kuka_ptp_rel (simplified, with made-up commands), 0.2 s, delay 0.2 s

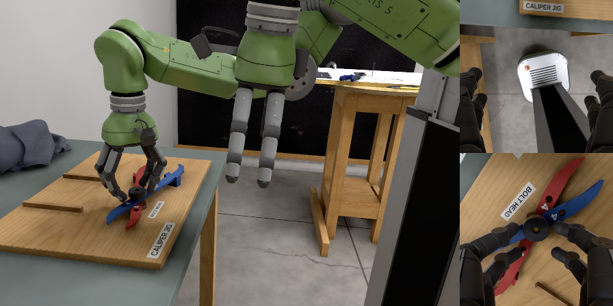R joints -13 6 15 84 132 131 115, 488 -103 50, 0 0 -100, 86 51 0, 40, tips 18 -28 147, 18 28 147, -18 27 146, -18 -27 147. L joints -24 -57 73 102 124 148 -137, 303 81 195, 6 -10 -99, -23 -97 9, 126, tips 18 74 147, 18 -74 147, -18 -74 147, -18 74 147. Torso joints 787. Base. Camera 396 509 349, -14 -93 -35, -99 13 4

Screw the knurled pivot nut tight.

R: PTP_REL {A1 -0.04, A2 -2.57, A3 3.70, A4 3.55, A5 -3.65, A6 4.94, A7 -3.49}
R: GRIP(40.1)
R: SET_thumb({thumb_x 0.3, thumb_y -1.2, thumb_z -0.4})
R: SET_index({index_x 0.0, index_y 1.5, index_z 0.0})
R: SET_middle({middle_x 0.0, middle_y 2.0, middle_z 0.4})
R: SET_ring({ring_x 0.0, ring_y -1.3, ring_z 0.0})
L: PTP_REL {A1 -0.04, A2 -0.04, A3 0.00, A4 0.06, A5 -0.01, A6 0.00, A7 0.03}
